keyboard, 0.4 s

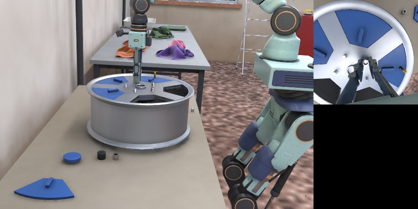R -60 359 1358, 0 100 0, 12 0 99, 18. Base. Camera 567, 2 33 94, 100 -5 0

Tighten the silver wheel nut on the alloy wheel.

> e50 x18
